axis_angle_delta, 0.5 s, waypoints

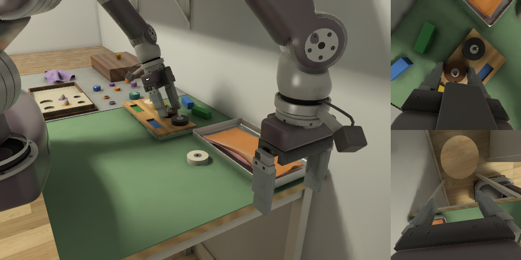R 436 -400 109, 1 1 -100, -100 1 -1, 94. L 509 152 41, 18 -33 -93, -87 -49 1, 60. Base. Camera 116 -667 398, 46 78 -43, 86 -51 -1

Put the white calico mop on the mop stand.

right position: 0.0 0.0 0.0
left position: -0.1 -0.6 2.6; rotation: 0.18 0.20 0.96 1.3
base: 0.0 0.0 0.0
